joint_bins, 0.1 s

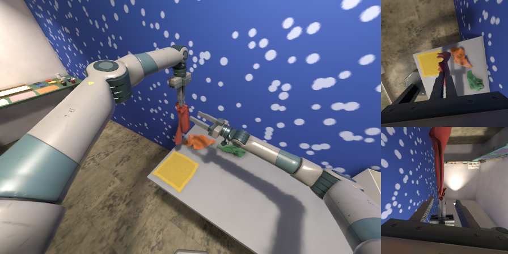R joints 51 37 -66 100 -138 -2 -154, 720 2 439, 55 83 9, -83 54 14, 70. L joints 102 6 -101 42 105 -92 -90, 795 90 470, 0 0 -100, 82 -57 0, 6. Torso joints 897. Base. Head 3 40. Camera 143 3 851, 76 4 -65, 5 -100 0

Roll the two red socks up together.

128 127 127 127 126 129 125 140 128 128 128 128 128 128 128 11 128 128 128 128 128 128
